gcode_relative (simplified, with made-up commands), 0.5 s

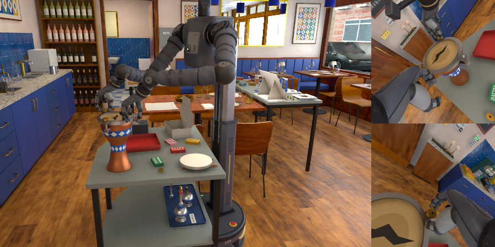R 620 -42 295, 0 0 -100, 86 -51 0, 32, tips 15 23 124, 23 70 125, 7 70 125, -10 40 66, -21 39 59. L 544 193 291, 1 1 -100, -72 69 0, 36, tips 15 -21 124, 23 -72 125, 6 -73 125, -10 -40 66, -22 -39 59. Base. Camera 921 1419 666, -45 -84 -30, -88 47 0

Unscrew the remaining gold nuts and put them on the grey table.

T1 G91 G1 X0.0 Y0.0 Z0.0 A0.0 B0.0 C0.0 S31.9
T2 G91 G1 X63.8 Y-31.2 Z36.9 A0.1 B0.1 C-19.9 S36.0
